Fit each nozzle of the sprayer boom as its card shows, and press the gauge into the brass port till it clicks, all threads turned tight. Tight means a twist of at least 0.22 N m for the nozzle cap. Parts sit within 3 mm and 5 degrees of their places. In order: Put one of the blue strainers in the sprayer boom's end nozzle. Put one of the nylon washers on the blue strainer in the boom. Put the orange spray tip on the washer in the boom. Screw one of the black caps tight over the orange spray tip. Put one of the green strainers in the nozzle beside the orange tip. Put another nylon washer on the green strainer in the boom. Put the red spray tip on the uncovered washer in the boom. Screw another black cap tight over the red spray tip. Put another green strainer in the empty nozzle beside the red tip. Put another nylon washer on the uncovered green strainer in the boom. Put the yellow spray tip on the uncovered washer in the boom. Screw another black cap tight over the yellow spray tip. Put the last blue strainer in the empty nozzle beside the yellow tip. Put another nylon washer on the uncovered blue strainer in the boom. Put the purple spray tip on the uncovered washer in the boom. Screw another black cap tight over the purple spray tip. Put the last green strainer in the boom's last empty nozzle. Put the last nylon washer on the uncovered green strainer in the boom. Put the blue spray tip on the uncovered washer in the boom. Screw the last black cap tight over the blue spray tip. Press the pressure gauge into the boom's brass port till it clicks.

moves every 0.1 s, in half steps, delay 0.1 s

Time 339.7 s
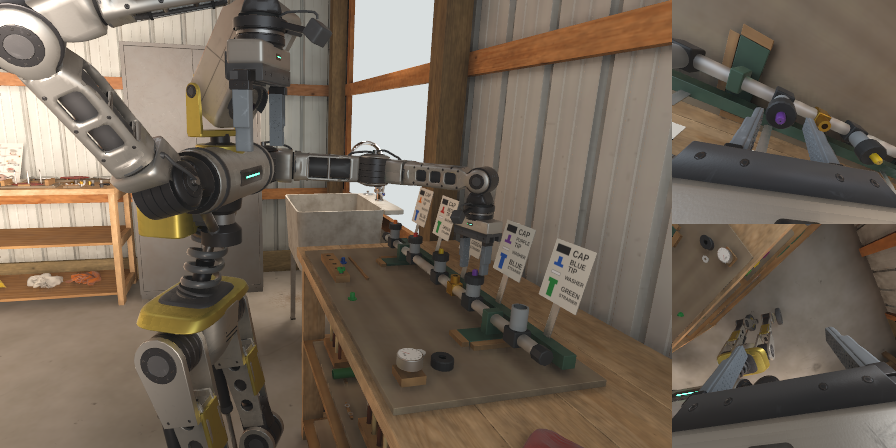C513 R474508404500600500480500402110e407474390 L582583507501600500446500584056e525530552

L425482563500424500500e477490617
L417498569498422501500e467500616
L414504569498422501500
L412506570500422503500
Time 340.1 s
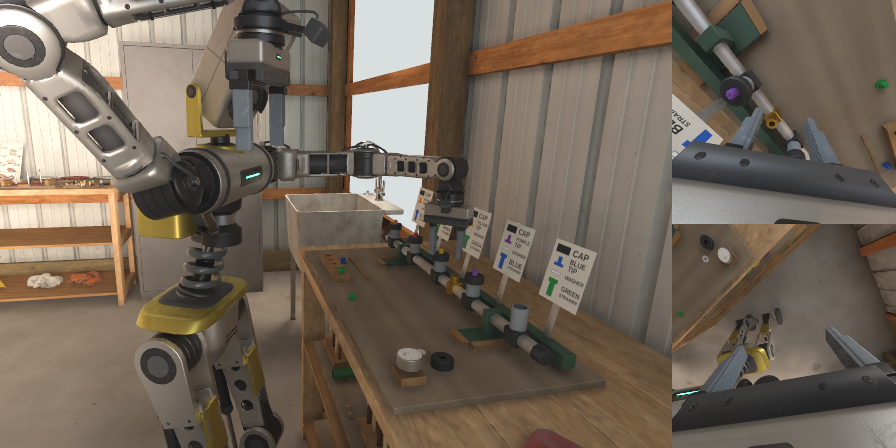C513 R474508404500600500480500402110e407474390 L565581521501600500409501541056e518529576

L412510570500422503500
L413512571500422503500
L413514571500422503500
L414516569501422502500
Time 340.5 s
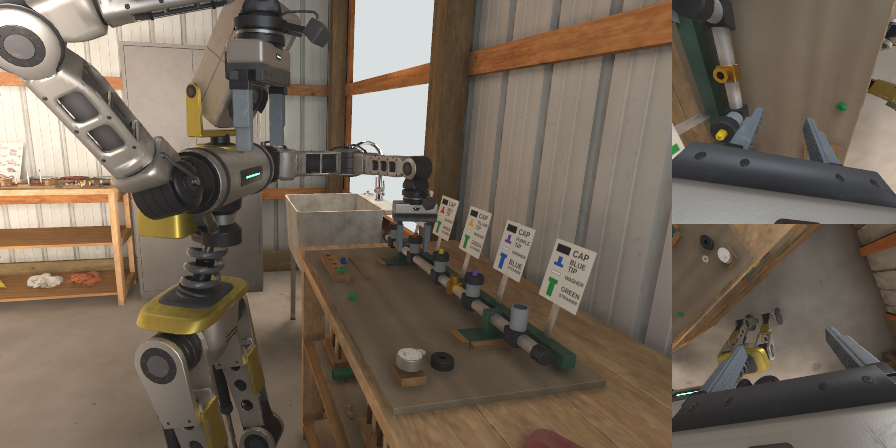C513 R474508404500600500480500402110e407474390 L547583536501600500401501485056e505531596

L414518569501422502500
L415520567500422503500
L417524569500422503500
L417526569500422500500
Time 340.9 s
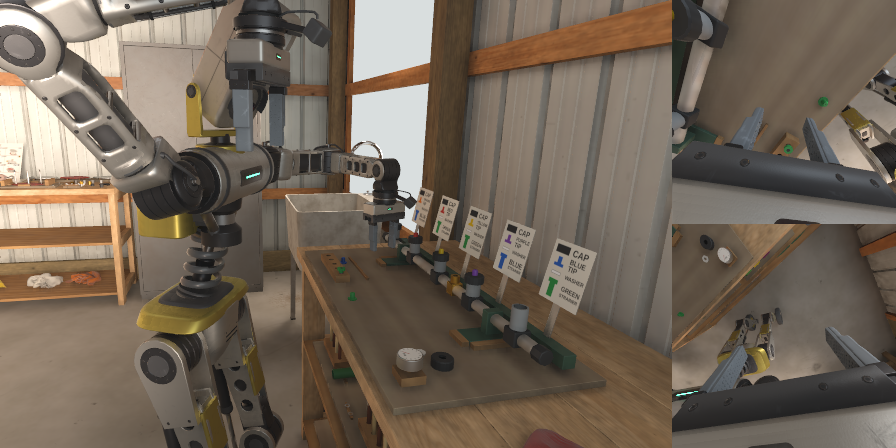C513 R474508404500600500480500402110e407474390 L529587551500600500425500434056e487531610

L417530566500422500500
L418538564500422503500
L422546563500422503500
L437550552500424500500e414486517
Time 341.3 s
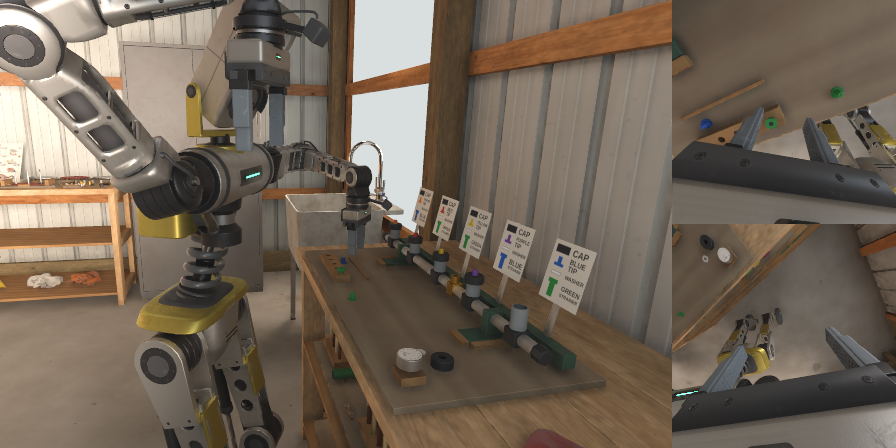C513 R474508404500600500480500402110e407474390 L511595565500600500474500403056e464528618

L455552537500424500500e445494509
L475546520500436500500
L491532509500456500500
L498518501501476502500
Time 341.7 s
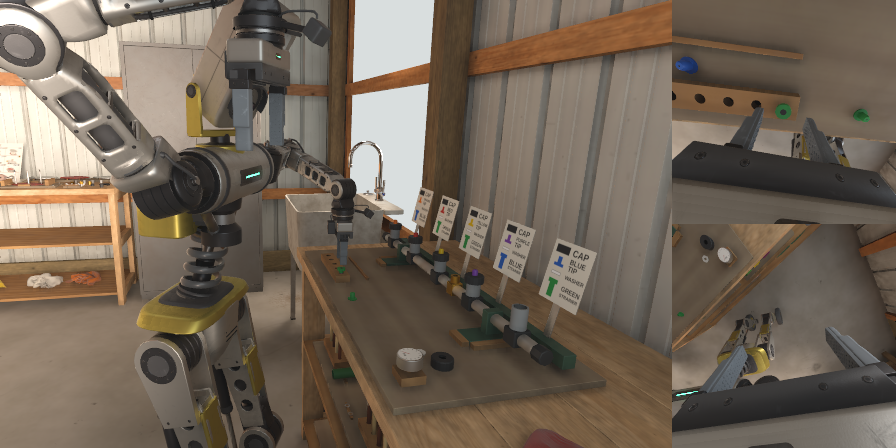C513 R474508404500600500480500402110e407474390 L505605570500600500520500402056e457527619

hold
hold
hold
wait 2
L500500500499500498479
